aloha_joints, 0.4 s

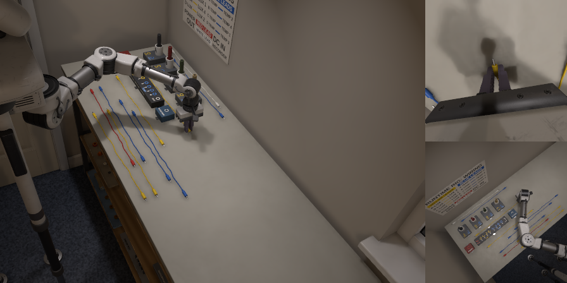R joints -41 91 99 88 -91 -81 45, 804 -24 863, 1 0 -100, -100 3 -1, 10. Torso joints 660. Base. Camera 110 -1125 2047, 44 57 -69, 85 -52 10
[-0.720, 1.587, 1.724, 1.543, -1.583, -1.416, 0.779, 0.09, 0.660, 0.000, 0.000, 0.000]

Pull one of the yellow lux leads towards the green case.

[-0.608, 1.596, 1.690, 1.529, -1.601, -1.447, 0.700, 0.00, 0.666, 0.000, 0.000, 0.000]
